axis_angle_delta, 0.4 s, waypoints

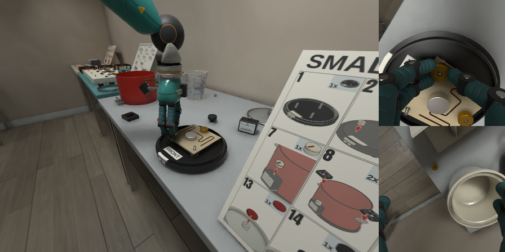R 440 -375 300, 0 0 -100, 71 71 0, 126, tips 0 -75 146, 12 74 147, -12 74 147. L 453 308 56, -1 0 -100, 93 37 -1, 14, tips 0 15 144, 12 -15 146, -12 -17 146. Base. Head 36 29. Camera 181 53 271, 71 51 -48, 59 -81 0

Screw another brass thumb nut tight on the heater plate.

right position: 0.0 0.1 0.0; rotation: -0.69 -0.72 0.08 0.4
left position: 0.0 -0.3 0.0; rotation: -0.01 0.00 -1.00 51.7; gripper: 0.0; thumb: 0.0 -1.7 -0.7; index: 0.0 1.3 -0.5; middle: 0.0 1.6 -0.6
base: 0.0 0.0 0.0
head: -0.1 0.0
